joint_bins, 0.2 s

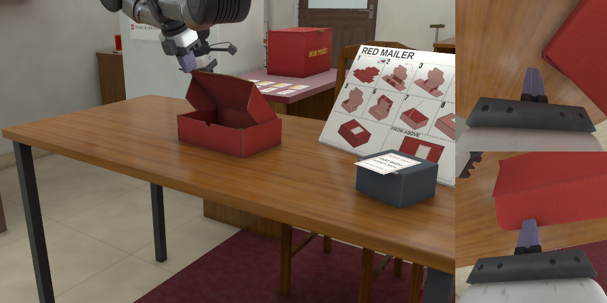R joints -3 28 -81 121 -20 -83 68, 141 -44 1029, 39 10 -92, 25 -97 0, 0. L joints 12 29 -73 99 7 -67 21, 289 103 937, 26 -5 -96, -77 -62 -17, 0. Torso joints 692. Base. Camera -450 -1162 1208, 51 80 -32, 84 -54 -1

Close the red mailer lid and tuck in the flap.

123 130 123 124 99 139 138 1 144 113 121 105 153 126 99 1 128 128 128 128
